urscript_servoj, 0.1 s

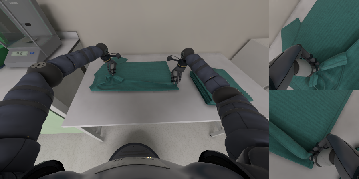R joints 62 37 -50 60 60 -97 20, 590 -335 33, -60 6 -80, 79 -9 -61, 0, tips 15 39 125, 21 53 126, 3 51 125, -13 47 121, -27 49 109. L joints 86 18 -97 49 89 -64 14, 691 143 56, -31 10 -95, -90 31 32, 0, tips 16 -38 125, 22 -52 126, 5 -51 126, -12 -47 122, -27 -49 109. Torso joints 563. Base. Head -3 52. Camera 126 -3 548, 62 -3 -78, -5 -100 0
servoj([1.0814, 0.6397, -0.8748, 1.0478, 1.0402, -1.6909, 0.3462]) # right
rq_move(255) # right
set_thumb([0.015, 0.039, 0.125]) # right
set_index([0.021, 0.053, 0.126]) # right
set_middle([0.003, 0.051, 0.125]) # right
set_ring([-0.013, 0.047, 0.121]) # right
set_little([-0.027, 0.049, 0.109]) # right
servoj([1.5073, 0.3185, -1.6998, 0.8605, 1.5488, -1.1087, 0.2368]) # left
rq_move(255) # left
set_thumb([0.016, -0.038, 0.125]) # left
set_index([0.022, -0.052, 0.126]) # left
set_middle([0.005, -0.051, 0.126]) # left
set_ring([-0.012, -0.047, 0.122]) # left
set_little([-0.027, -0.049, 0.109]) # left
set_torso([0.563])
set_base([0.000, 0.000, 0.0000])
set_head([-0.0505, 0.8999])

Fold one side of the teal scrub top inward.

servoj([1.0939, 0.6098, -0.8822, 0.9788, 1.0366, -1.6992, 0.3431]) # right
set_thumb([0.019, 0.074, 0.106]) # right
set_index([0.019, 0.032, 0.116]) # right
set_middle([0.005, 0.043, 0.120]) # right
set_ring([-0.012, 0.047, 0.121]) # right
servoj([1.4783, 0.2695, -1.7302, 0.7601, 1.6005, -1.0836, 0.1351]) # left
set_thumb([0.019, -0.075, 0.106]) # left
set_index([0.018, -0.030, 0.116]) # left
set_middle([0.005, -0.040, 0.120]) # left
set_little([-0.027, -0.050, 0.109]) # left
set_head([-0.0524, 0.8996])
